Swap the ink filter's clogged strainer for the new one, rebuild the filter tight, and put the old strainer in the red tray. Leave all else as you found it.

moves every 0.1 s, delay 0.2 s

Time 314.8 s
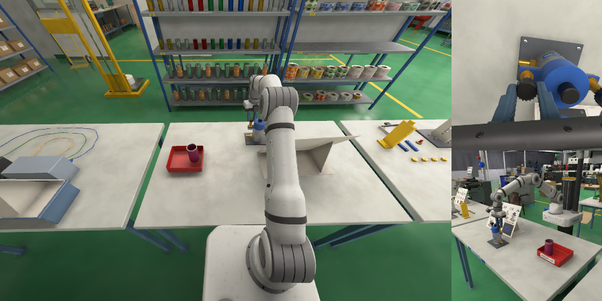C549 R540644437500600500597500526027e537562347 E500549

R500501500500445500500
R500500500500444500500
R500499500500444500500
R500500500500444500500
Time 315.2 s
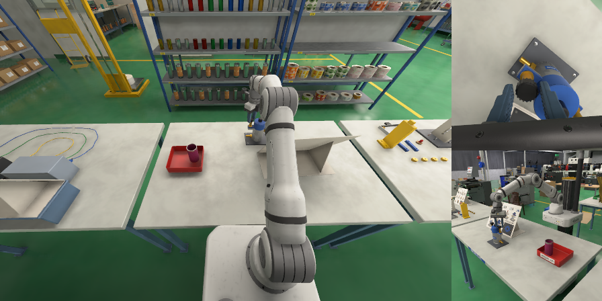C549 R540645437500600500548500588036e538562347 E500549

R500500500500445500500
R500500500500445500500
R500500499500444500500
R500500499500444500500
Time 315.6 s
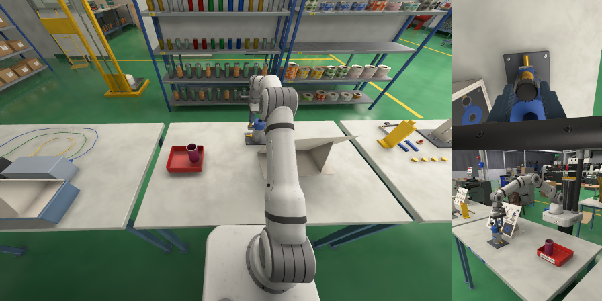C549 R540645437500600500468500595036e538563348 E500549

R500499500501445500500
R500499500501445500500
R501500500500444500500
R501500500500444500500
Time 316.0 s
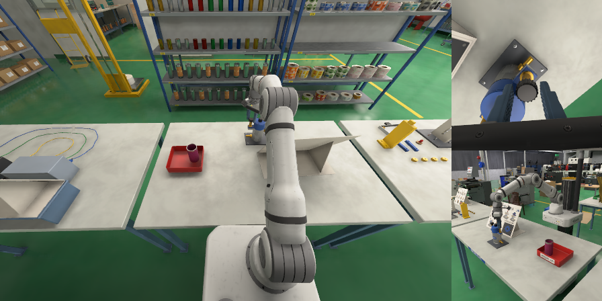C549 R540645437500600500409500541036e538562347 E500549

R500500500500444500500
R500499499500444500500
R500500499500445500500
R500500500501445500500
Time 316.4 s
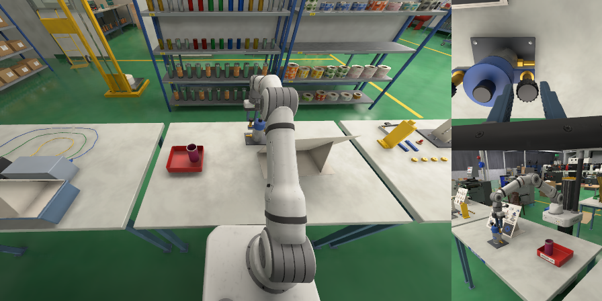C549 R540645437500600500405500470036e538563348 E500549

R500500500501444500500
R500499500501444499500
R500500500500445499500
R500500500500445500500
